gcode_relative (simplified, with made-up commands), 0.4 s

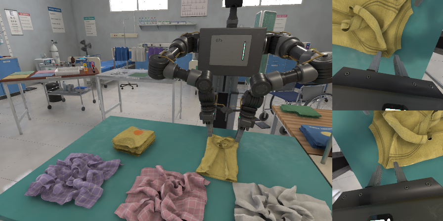R 413 -57 807, 0 17 -99, 100 -8 -1, 34. L 433 77 807, 0 -17 -99, -100 8 -2, 35. Base. Camera 1306 -47 1277, -89 -25 -37, -27 96 0

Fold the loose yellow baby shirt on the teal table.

T1 G91 G1 X0.2 Y0.4 Z-3.4
T2 G91 G1 X0.6 Y-1.3 Z-4.4
